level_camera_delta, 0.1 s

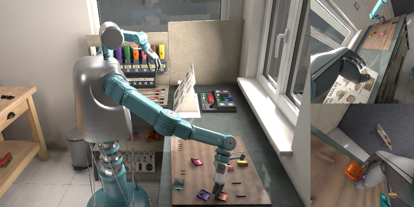R 228 849 835, -13 99 3, -36 -2 -93, 30, tips 15 16 125, 15 79 126, 6 44 74. L -39 525 1593, 0 100 0, -82 0 58, 30, tips 15 -24 125, 21 -69 125, 4 -69 125. Base. Camera 878, -2 44 90, 100 5 0

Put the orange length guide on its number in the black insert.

R500500500500500500494t500504500i500495500m500500500 L500500500500500500501t500501500i500501500m500500500 B500500500
